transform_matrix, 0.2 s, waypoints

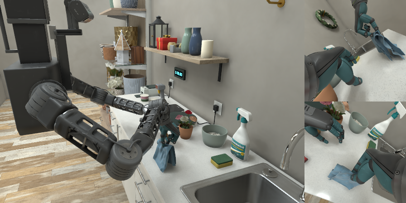R 534 -171 1020, -25 0 -97, 97 -7 -25, 1, tips 14 28 124, 18 43 123, 6 45 63, -10 43 55. L 620 -39 975, 25 -48 -84, -34 77 -54, 52, tips 15 -13 124, 21 -81 125, 4 -81 126, -13 -81 121. Base. Camera 134 -1006 1571, 34 88 -33, 93 -36 0
right matrix: 0.064 0.966 -0.251 0.534 0.998 -0.066 0.002 -0.171 -0.015 -0.250 -0.968 1.020; gripper: 0.001; thumb: 0.014 0.028 0.124; index: 0.018 0.043 0.123; middle: 0.006 0.045 0.063; ring: -0.010 0.043 0.055
left matrix: -0.906 -0.345 0.245 0.620 -0.422 0.769 -0.480 -0.039 -0.023 -0.538 -0.843 0.975; gripper: 0.052; thumb: 0.015 -0.013 0.124; index: 0.021 -0.081 0.125; middle: 0.004 -0.081 0.126; ring: -0.013 -0.081 0.121
base: 0.000 0.000 0.000

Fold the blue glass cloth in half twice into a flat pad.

right matrix: 0.066 0.966 -0.251 0.534 0.998 -0.067 0.002 -0.171 -0.015 -0.251 -0.968 1.021; gripper: 0.000; thumb: 0.017 0.045 0.119; index: 0.020 0.031 0.117; ring: -0.010 0.042 0.056
left matrix: -0.852 -0.411 0.326 0.614 -0.523 0.707 -0.476 -0.036 -0.035 -0.576 -0.817 0.984; ring: -0.012 -0.080 0.121
